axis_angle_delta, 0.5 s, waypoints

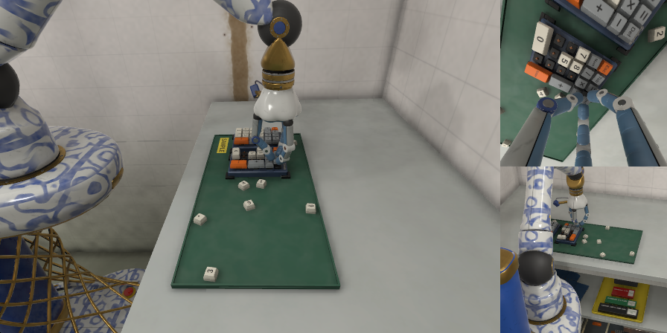R 586 41 56, -1 -1 -100, 100 -1 -1, 10, tips 0 -9 146, 13 8 147, -13 7 147. Base. Camera 554 -497 372, -4 84 -54, 100 3 -3

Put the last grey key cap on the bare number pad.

position: 0.0 0.0 0.3; gripper: 1.6; thumb: 0.0 -0.3 0.0; index: 0.3 0.2 0.0; middle: -0.3 0.2 0.0
